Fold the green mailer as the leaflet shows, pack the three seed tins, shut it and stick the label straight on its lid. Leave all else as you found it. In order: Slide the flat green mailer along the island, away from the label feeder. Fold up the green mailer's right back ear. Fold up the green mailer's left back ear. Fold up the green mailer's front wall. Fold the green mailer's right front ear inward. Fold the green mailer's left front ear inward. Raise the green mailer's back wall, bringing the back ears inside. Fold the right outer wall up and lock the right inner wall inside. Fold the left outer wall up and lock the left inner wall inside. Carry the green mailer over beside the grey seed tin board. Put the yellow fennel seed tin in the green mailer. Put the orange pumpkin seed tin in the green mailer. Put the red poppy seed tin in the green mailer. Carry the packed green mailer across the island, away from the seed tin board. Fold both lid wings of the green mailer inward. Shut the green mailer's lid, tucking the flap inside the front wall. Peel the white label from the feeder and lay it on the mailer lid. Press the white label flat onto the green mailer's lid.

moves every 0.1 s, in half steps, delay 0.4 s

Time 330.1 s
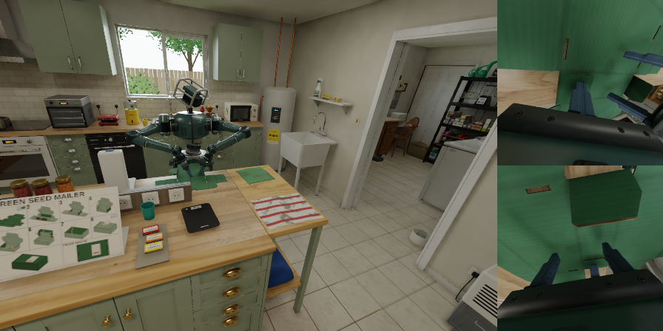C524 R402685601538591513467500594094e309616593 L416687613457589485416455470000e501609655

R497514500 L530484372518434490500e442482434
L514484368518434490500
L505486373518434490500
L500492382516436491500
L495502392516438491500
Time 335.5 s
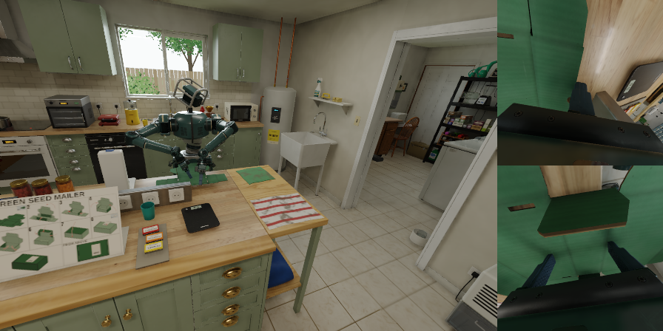C524 R398688606538591516459501591100e305617595 L426681558498590456528458413000e471600632

L500530497536498499500
L498524504524498498500
L496514514512498498500
L499500514504500502500
L499492511504500507500
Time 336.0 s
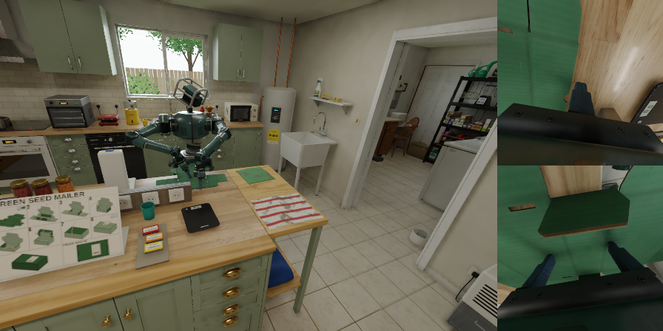C524 R398688606538591516459501591100e305617595 L427688555501600490531490405000e455613627

L495486510506500513500
L495482510509500516500
L493478514510500521500
L494476518508500525500
L491476523506500529500
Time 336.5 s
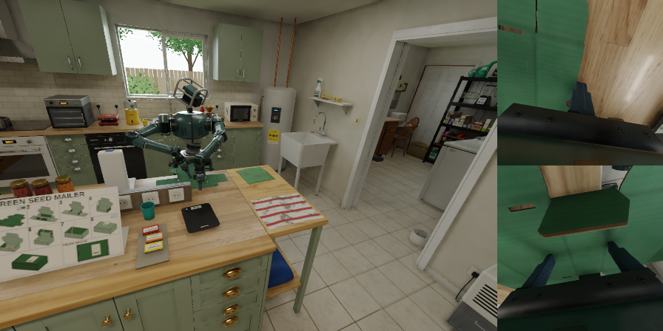C524 R398688606538591516459501591100e305617595 L427688557498600496532497405000e455613627

R497514497500502503500 L489480527505500530500
L486482536502498530500
L483484548502498530500
L480490556505498527500
L479502562507500520500
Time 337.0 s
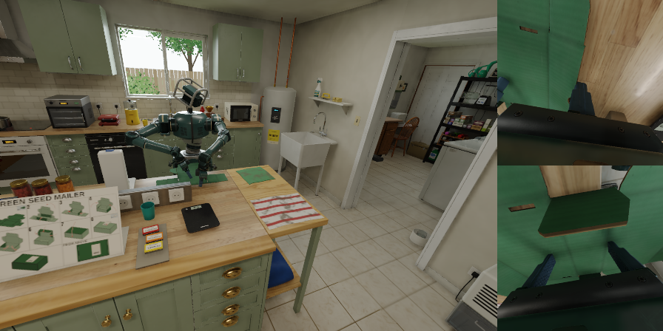C524 R398688606538591517458501591099e305617595 L426682560477597501532509406000e465613629

L481508555508500512500
L485514547510500505500
L488520539510500502500
L492522531
L497518518
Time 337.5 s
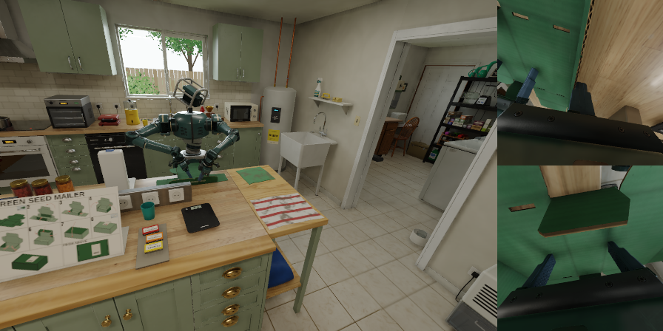C524 R398688606538591517458501591099e305617595 L421678572455589502531518407000e481613637

L501512507
L508498485499502496500
L516484463497502487500
L522482439495502478500
L526488426492504472500
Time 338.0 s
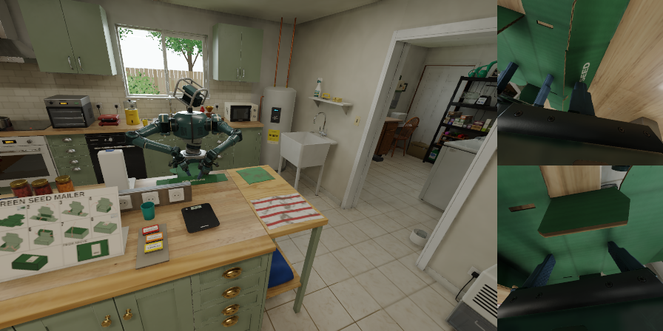C524 R398688606538591517458501591099e305617595 L419680580453588506531522407000e483614639

L535494433492504478500
L545500457
L555508475500500494500
L558514485501500492540
L559520495501500486540
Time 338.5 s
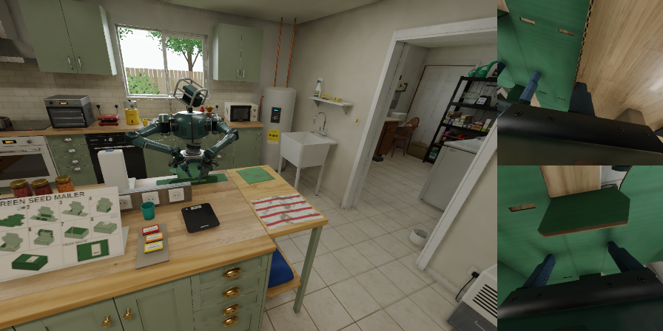C524 R398688606538591517458501591099e305617595 L424677566469595503531513406000e472610632

L559524502500500482540
L558524506500502479540
L555524509502502477537
L549524508502502477500
L545522507502502477500
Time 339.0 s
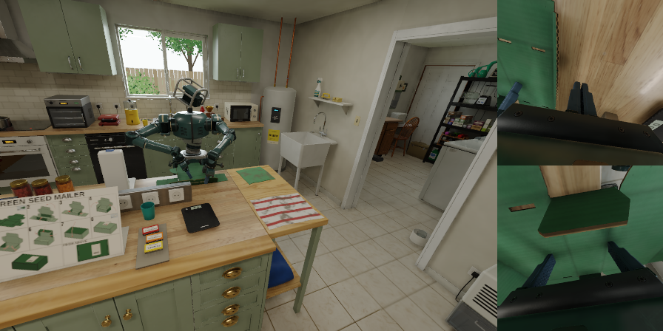C524 R398688606538591516458501591099e305617595 L440681563479598503532510406016e472612632

L532514504503502485500
L514508501502500493500
hold
hold
hold
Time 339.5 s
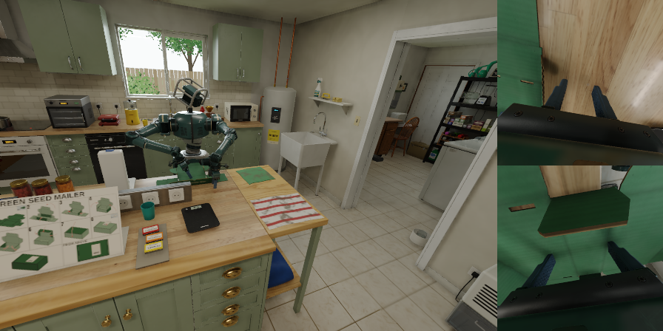C524 R398688606538591516458501591099e305617595 L451686565497600504531505405053e473611632

hold
L495504541511498504500
L488508578522496508500
Re503506500 L481506579516496507500e539484522
L471504561508498504500
L461502541
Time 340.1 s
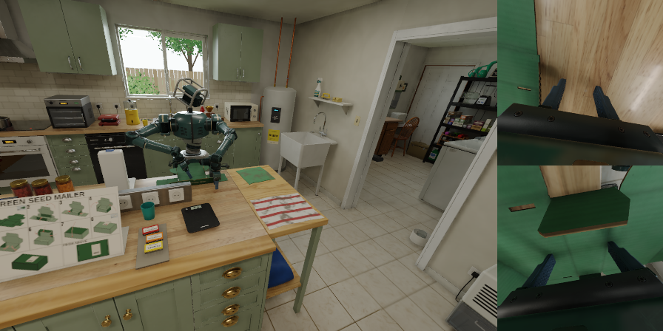C524 R398688606538591517458501591099e305617595 L452687569497600508532508406053e475611633

L453500524
L448500507
L449502493
L456502482
L466502479
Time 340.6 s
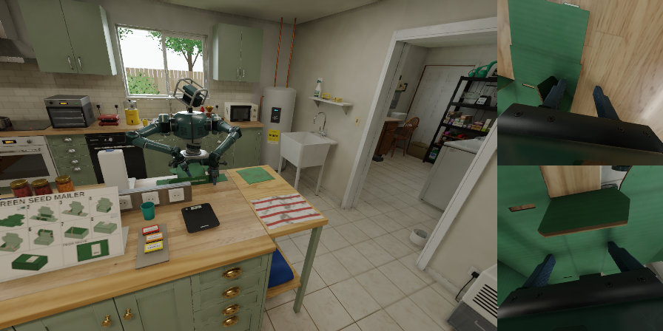C524 R398688606538591516458501591099e305617595 L443687584494599516533517407052e481607637

L481500484
L494502492
hold
L500502497500500500460
L502502499500500500460
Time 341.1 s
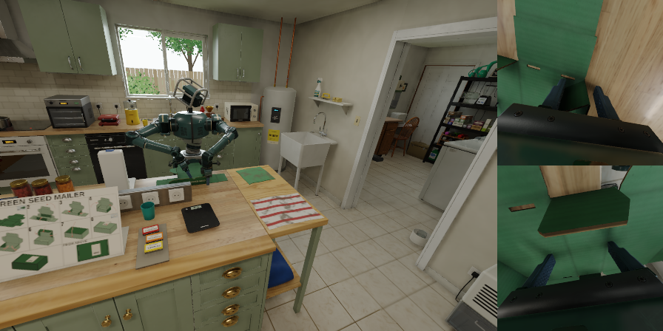C524 R398688606538591516459501591099e305617595 L433687581494599516533517407053e473608633

L502502499500500500460
L503502497500500500460
L500500497500500500490
L500502497500500500474
hold
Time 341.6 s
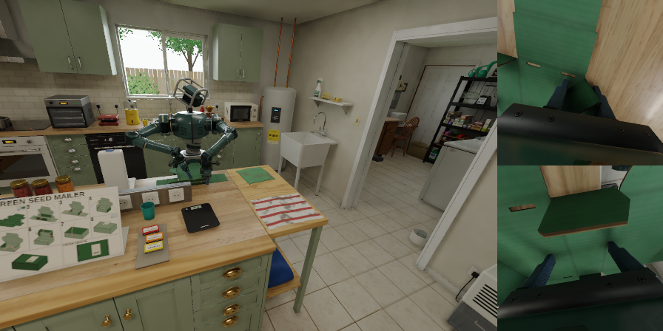C524 R398688606538591516459501591099e305617595 L433687581494599516533517407035e473608633

hold
hold
hold
hold
hold
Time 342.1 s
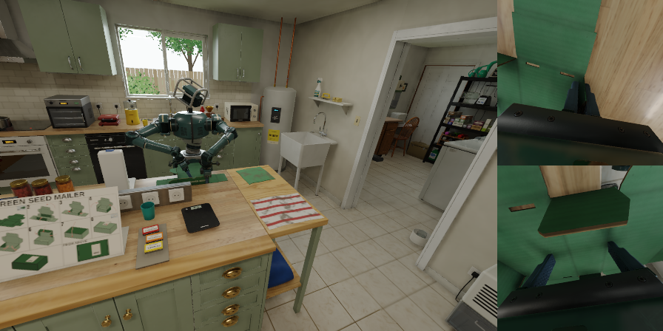C524 R398688606538591516459501591099e305617595 L433687580494599516533517407006e473609633

R496466480499502508460e505470496
R494422458499504517460e512444492
R496410424497502518460e518442493 L501500502e500500500
R495430395496502517465
R491444372497502515500
R484460364499502517500
R476476363497502515500
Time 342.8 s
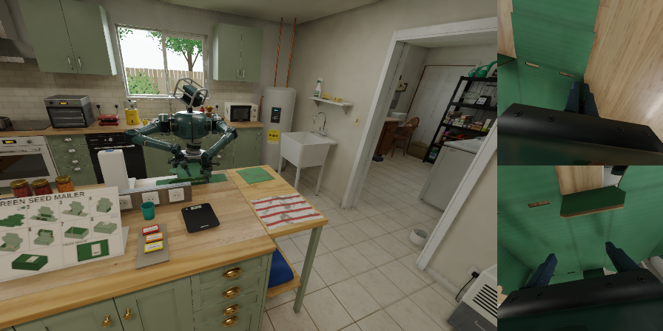C524 R397676597530594515460498592078e307609594 L433687580494598516533517407006e473608633

R468492367496502517500
R462512378496502517500
R459532390496502517500
R467560421496502517500
R480580452494502518500
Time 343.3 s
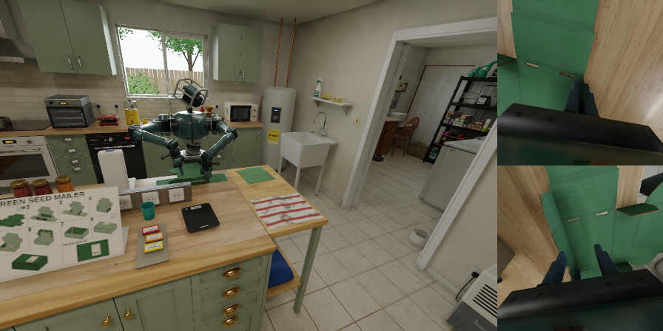C524 R392666562516598513463494593052e318604592 L433687580494599516533517407006e473608633

R489582478494502518500
R494568492494502515500
R496542498
R497516500498500504500
hold
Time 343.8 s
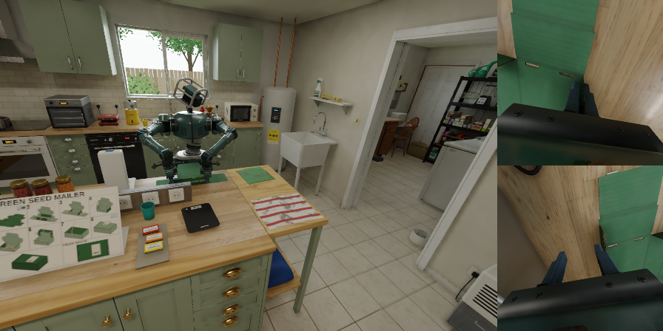C524 R385681544501599510466491593052e332612591 L433687580494598516533517407006e473608633

hold
R491502521507500502500
R482504541514498504500
R484504555511498504500
R489502559507500502500
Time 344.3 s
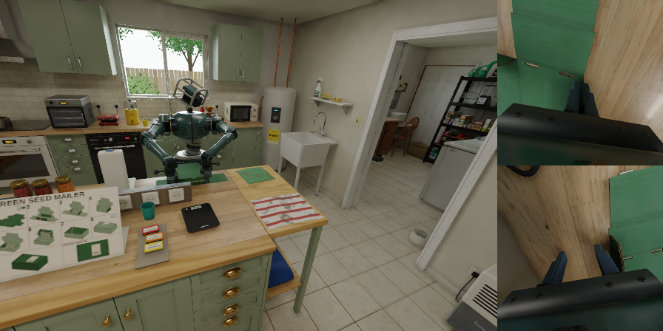C524 R384686544496600509466490594052e334614591 L433687580494598516533517407006e473608633

R504500557
R518502553
R534502540
R540500526
R544500515e534494500
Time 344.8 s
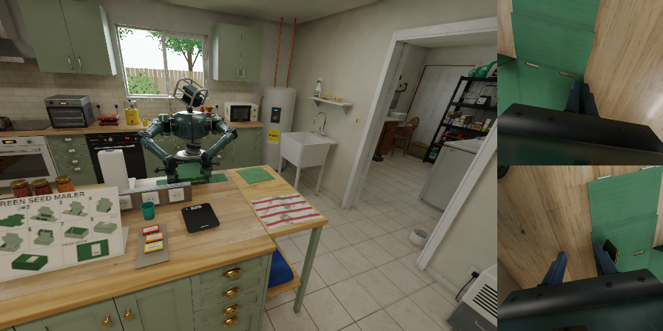C524 R381687556494599516466483593052e326613591 L433687581494599516532517407006e473608633

R539500506
R525500502
R508500501
hold
R500500500500500500460
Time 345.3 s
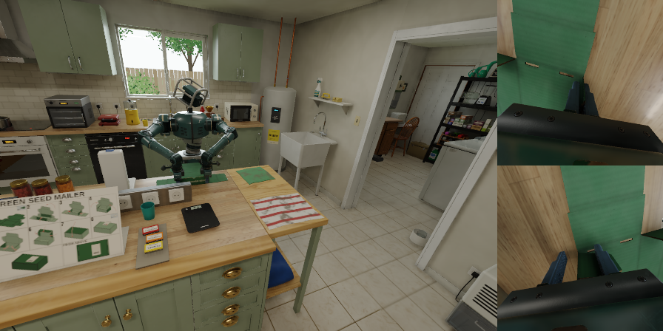C524 R390687564494598516466482592052e332612591 L433687580494599516532517407006e473608633

R500500500498500501460
R500500500498500501460
R500500500500500500460
R502500499500500500467
hold
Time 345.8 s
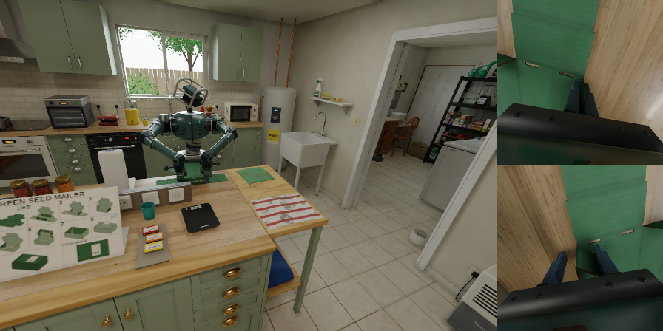C524 R393687564494598516466483592042e333612591 L433687580494598516533517407006e473608633

R500500500
hold
hold
hold
R498500501492500496500 L500502500492498496540
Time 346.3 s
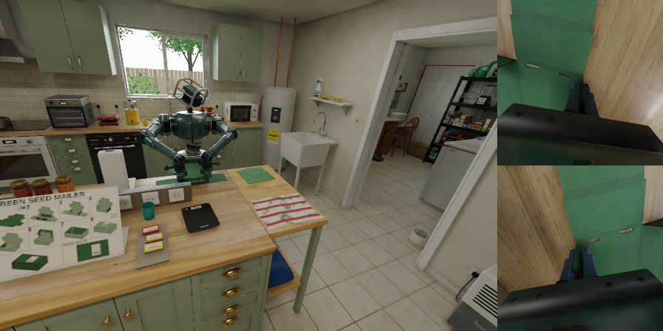C524 R393687564494599516466483592006e333612591 L433687580493598516532518407006e473608633

R498500501484500493500 L500502500484498493540
R500500503481500493500 L501500502479498491540
R500500503484500493500 L498498501481500493540
R500500503489500496500 L491496502483498496540
R500500500 L483492504487498500540
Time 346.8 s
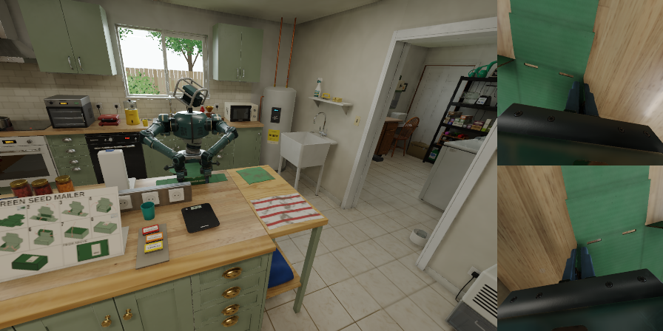C524 R392687564496599510465489593005e330611590 L433687581496599511533511406015e475607634

L471494506491498508540
L461496504494500515540
L448500500494500518540
L436500496494500518500
L432502494494500518500
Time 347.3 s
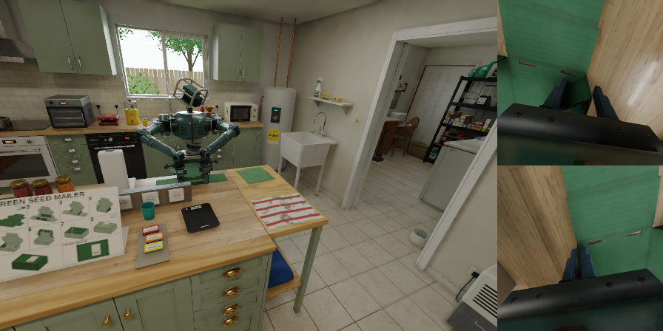C524 R392687564499600502465498594005e327610591 L430686581497600496535498406060e478603636

L435502495493500516500
L443504498495500512500
L454506505498502507500
L472510510
L485514513
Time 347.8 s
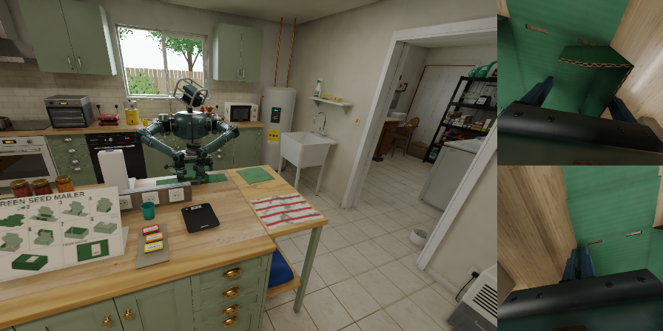C524 R392687564499600502465498594005e327610591 L414686581481598491535498406100e476606634

L493518511
R500500500499500498512 L496520508
L498522507
hold
hold
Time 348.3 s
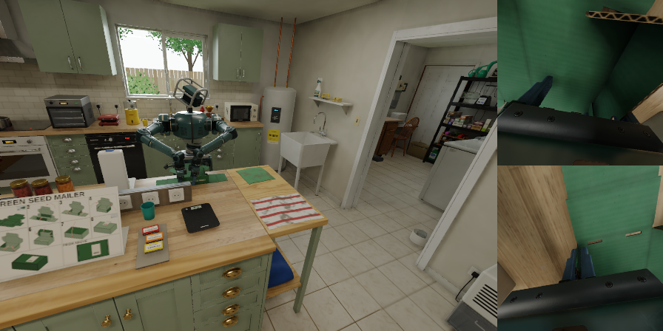C524 R392687564499600502465498594005e327610591 L407688583478597490534498406099e473607633

R497498497500500500540
R479494491500500500540
R461488488500500500540
R445482494500500500540
R440480506500500500540
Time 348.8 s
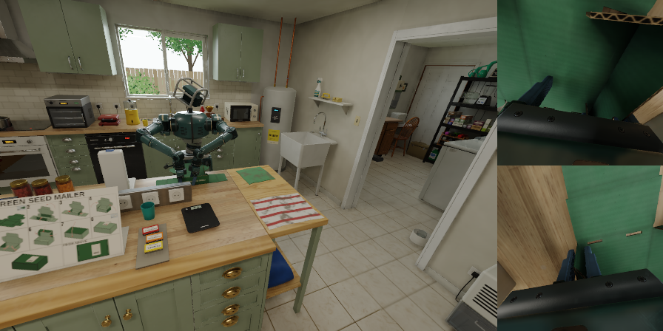C524 R392687564500600501465499594026e326610591 L407688583477597491534499406099e473608633

R448486534500496500540
R460492560499492498540
R468498574499490498539
R474500577500490497500
R477502578500490497500
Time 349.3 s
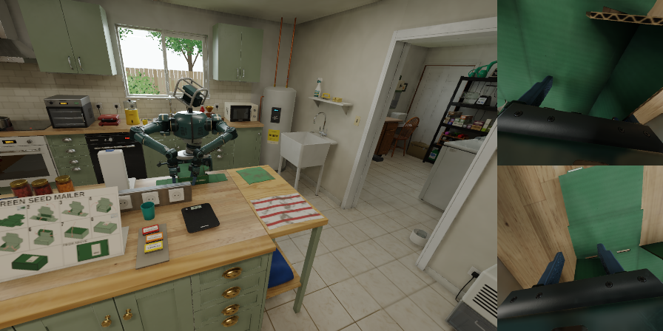C524 R378682568500600501463499593076e313606592 L406689583477597491534500406099e473608633

R481502576497490497500
R488502573497490497500e475494511
R497502568500490497500e491494505
R514502554500490497500
R528502539497490497500
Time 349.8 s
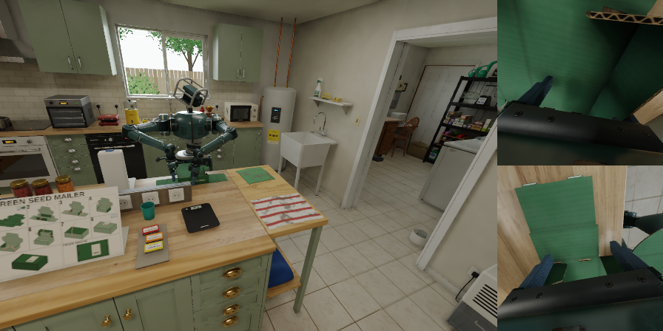C524 R372682587503600498455503589110e300605597 L406689583477597492534500406099e473608633

R535502523497490497500
R533500511500490497500
R520500502
R506500500499498498500
hold
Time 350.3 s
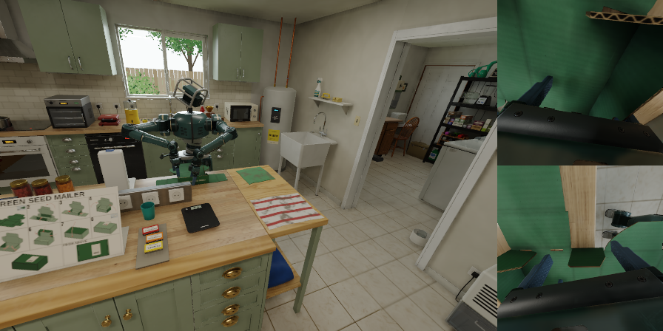C524 R377683600506600497447506584110e302605596 L406689583477597492534500406099e473608633

R500500500500500500500
R500500497
R501500489 L498520501
R502500480500502500500 L500522500
R501500483
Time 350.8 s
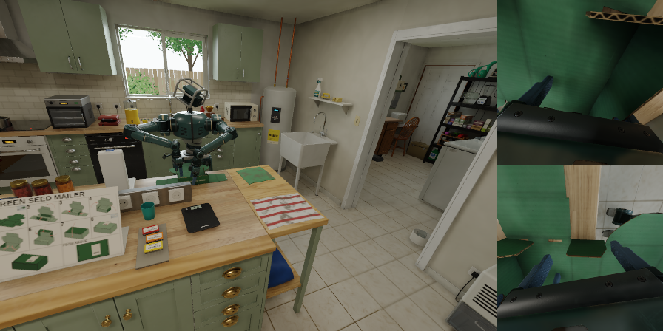C524 R379683601507600496445507583110e304605595 L406689583477597492534500406099e473608633

R501500489
R502496493496500498500
R504490492492500496500
R504482489489500496500
R504478486488500495500
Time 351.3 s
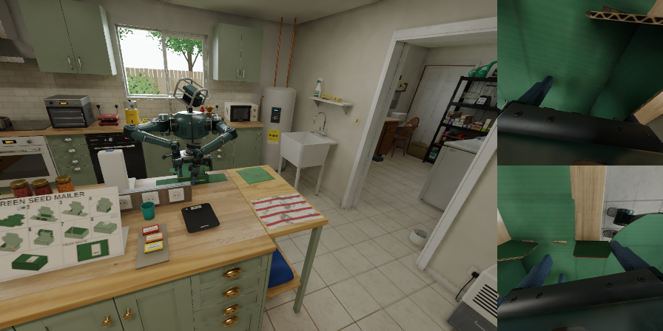C524 R379682598506600497446506584110e304605595 L406689583477597492534500406099e473609633

R504476483488500495500
R504476481490500498500e497480503
R508476478493500498500
R509476474 L498522501
R511476467500502500500
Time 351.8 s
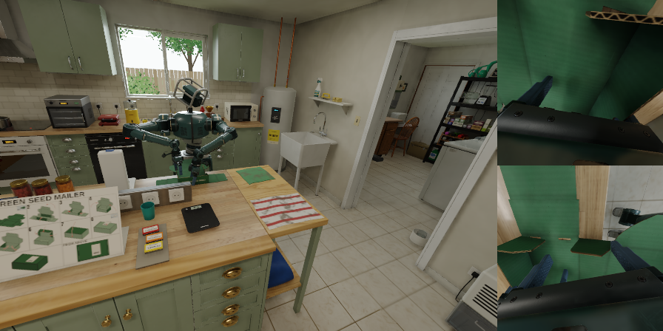C524 R380678597510599489446515583110e303603596 L406689583477597492534500406099e473609633

R510480463503504500500
R512486461506506500500
R510490460506506500500
R508494472
R504500486
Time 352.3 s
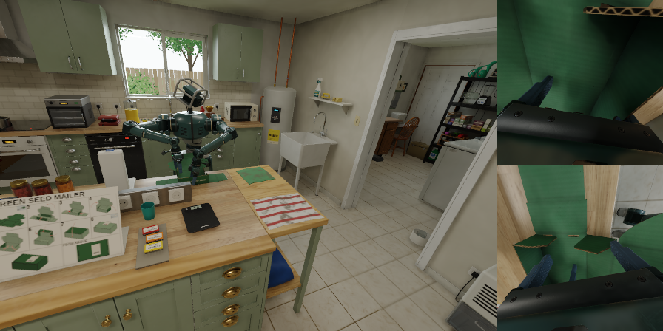C524 R382672591509599488448515584110e304600596 L406689583477597492534500406099e473609632

hold
hold
R505502488499496498500 L498520501
R509502482499492498500 L500518500
R512502471500496500500
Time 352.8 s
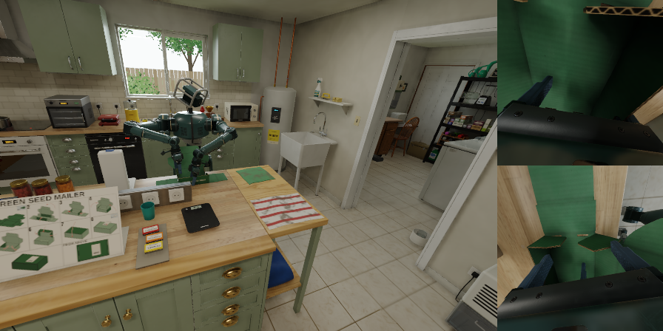C524 R383670587508599492450511586110e305599595 L406689583477597492534500406099e473609632

R513504460503502500500
R514508454503506500500
R512510456503506500500
R512514458501506502500
R511516464501504502500
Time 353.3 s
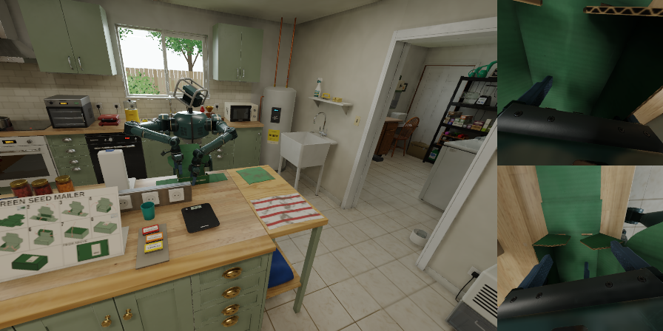C524 R385670582508600494448509585110e308600594 L406689583477597492534500406099e473609632

R508512478
hold
hold
hold
R502514496511502509500
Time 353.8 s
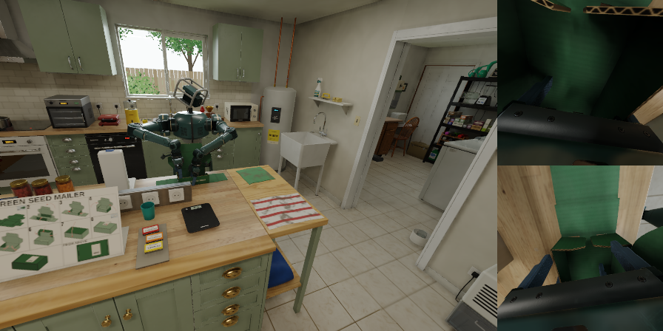C524 R388672573506600498451505587110e313602593 L406689583477597492534500406099e473609632

R500522494521502519500
R502520496516500515500
R500514497505500506494e514500498
R498510501e503494500
R497508503e496496501
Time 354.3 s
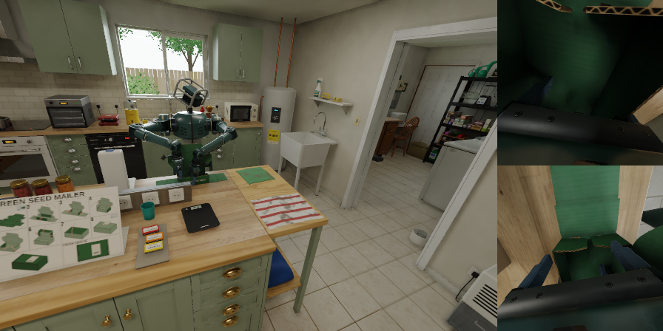C524 R388674573497600507452492587110e318603592 L406689583477597492534500406100e473609632

Re493502501
hold
hold
hold
R498510501499500498497 L503498497
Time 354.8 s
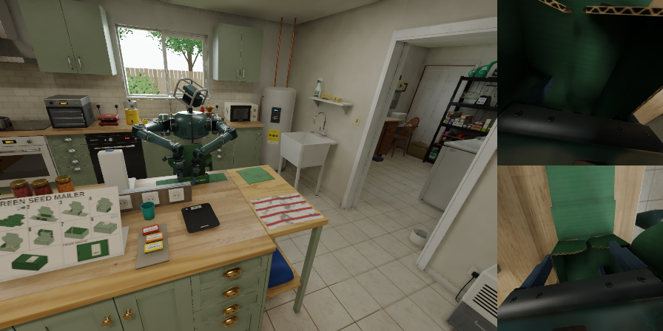C524 R388674573496600508452491587104e320603591 L406689583477597492534500406099e473609632

R498512501 L509474495
R498512501 L516438497
L527416504497498500460
L546416511498498501460e543444532
L567430517500502500460e555454543
L589454524500510497460
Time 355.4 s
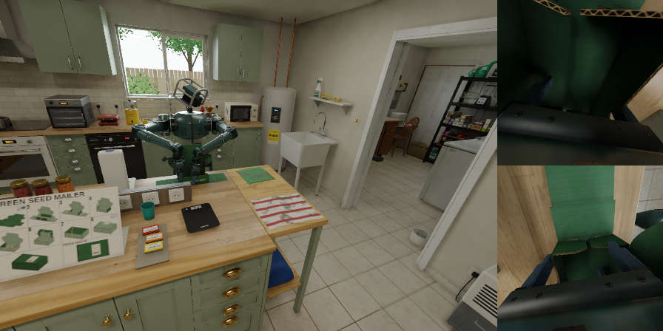C524 R388675574496600509452490587101e320603591 L408682582478597491534499406100e475605634

L601478530500520497460
L608496537498540494460
L606506544497560490460
L599514552497568487460
L593520557497570487461
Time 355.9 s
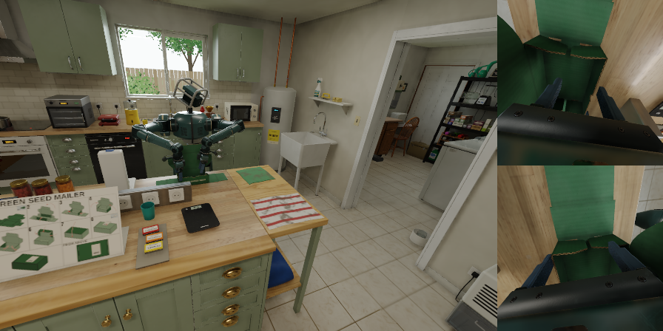C524 R388675574496600509452490587101e320603591 L428666588478597491528497404057e490596646

L584524562498570488500
L576528564498572488500
L566534559495572488500e531508555
L558540550495570488500
L543546535495570488500
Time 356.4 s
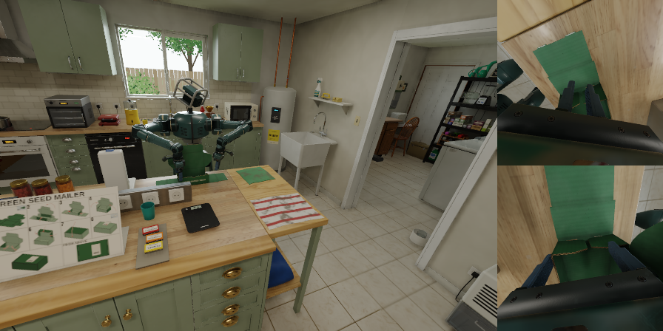C524 R388675574496600509452490587101e320603591 L456671604486599499461494408008e505599663

L527556522497568487500
L512552508497558490500
L504542502498542494500
L502524499499524496500
hold
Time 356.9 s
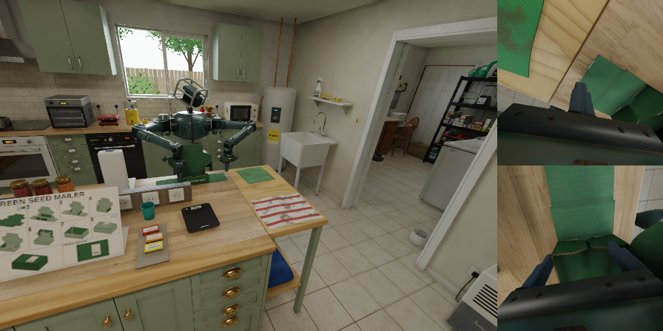C524 R388675574496600509452490587101e320603591 L468682614497600500416497446000e510603673

L499502498
hold
hold
hold
L497512500
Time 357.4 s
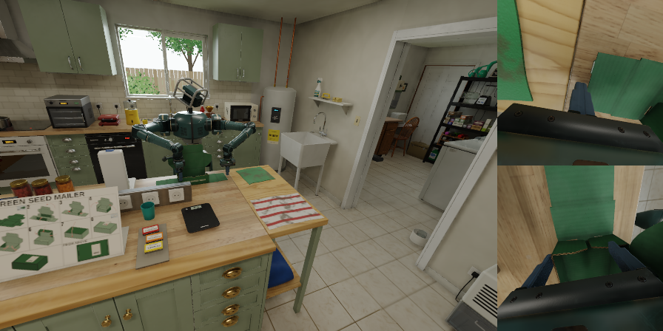C524 R388675574496600509452490587101e320603591 L468687614500600500407500464000e510605671

L493522501
L486518499
L481506493
L481506493
hold
L488496495502500499500
L486482493504500492500e486482478
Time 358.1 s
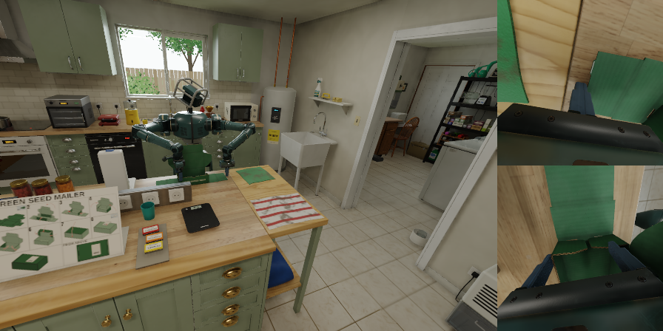C524 R388675574496600509452490587101e320603591 L467690614501600500407500463000e509606669

L485466492507500481500e475468458
L484454493512500471500
L481448493514500464500
L479446491516500460500
L474446488515500461500
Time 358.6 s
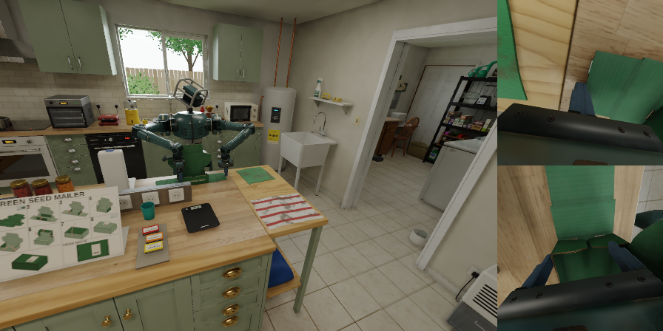C524 R387675573496599509452490587101e320603591 L465688614507600503407508463000e506603664

L467448486513500466500
L464454486511500473500
L471464488506500485500
L506484500496500511500
L540510513486500536500
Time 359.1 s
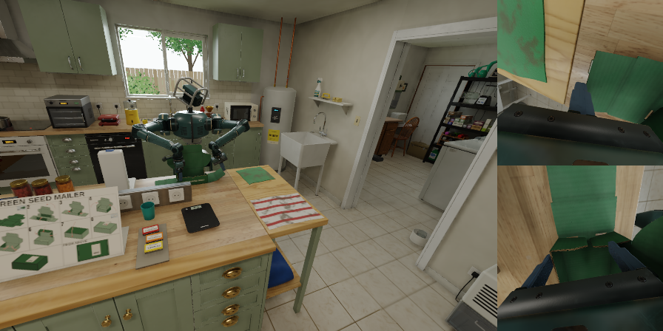C524 R387675574496600509452490587101e320603591 L460673612543589517418546467000e490594646

L558550522480500551500
L552580521478500555500
L533590514480500548500
L515582506483500538500e539546564
L503550500490500522500e517524533
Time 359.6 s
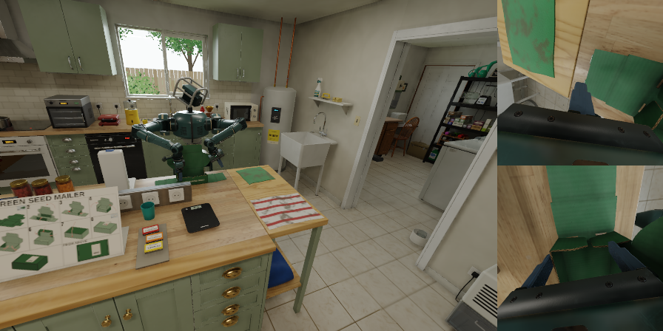C524 R387675574496600509452490587101e320603591 L462671612534593513413536465000e500595656

L500516500496500508500
hold
hold
hold
hold
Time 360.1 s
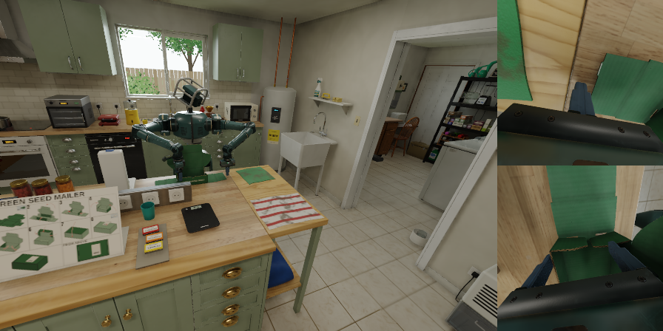C524 R388675574496600509452490587101e320603591 L468689615500600500407500463000e510605671

L499500498
hold
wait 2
R497510500 L489506496
R496510498 L479512491
R493510498 L479508491
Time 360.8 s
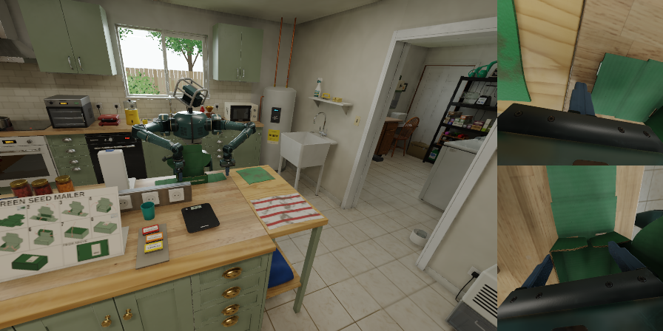C524 R388675574496600509452490587101e320603591 L468689615500600500407500463000e510605671

L482502491498502504500
R490510498 L486492493494502521500
R490512498 L489478496485500539500
L490464498480500548500
L489458496480500548510
